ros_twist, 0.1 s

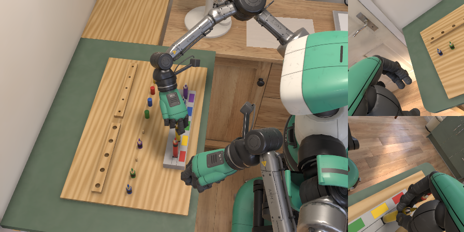R 484 -15 116, 0 0 -100, -50 86 0, 5, tips 16 37 124, 23 52 124, 7 62 125, -10 43 56, -22 42 51. L 381 249 279, 0 -1 -100, -99 -15 1, 42, tips 15 -18 124, 23 -75 125, 6 -75 125, -10 -40 66, -21 -39 59. Base. Camera 387 698 1121, 9 -59 -80, -99 -15 0

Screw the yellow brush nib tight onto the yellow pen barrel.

right_twist: {linear: {x: 0.000, y: 0.000, z: 0.000}, angular: {x: 0.00, y: 0.00, z: 0.14}}
right_gripper: {position: 0.000}
right_thumb: {thumb_x: -0.023, thumb_y: -0.070, thumb_z: 0.021}
right_index: {index_x: 0.009, index_y: 0.022, index_z: 0.005}
right_middle: {middle_x: 0.002, middle_y: 0.051, middle_z: 0.021}
right_ring: {ring_x: 0.000, ring_y: 0.000, ring_z: 0.000}
right_little: {little_x: 0.000, little_y: 0.000, little_z: 0.000}
left_twist: {linear: {x: 0.000, y: 0.000, z: 0.000}, angular: {x: 0.00, y: 0.00, z: 0.00}}
left_gripper: {position: 0.042}
left_thumb: {thumb_x: 0.000, thumb_y: 0.000, thumb_z: 0.000}
left_index: {index_x: 0.000, index_y: 0.000, index_z: 0.000}
left_middle: {middle_x: 0.000, middle_y: 0.000, middle_z: 0.000}
left_ring: {ring_x: 0.000, ring_y: 0.000, ring_z: 0.000}
left_little: {little_x: 0.000, little_y: 0.000, little_z: 0.000}
cmd_vel: {linear: {x: 0.000, y: 0.000}, angular: {z: 0.00}}
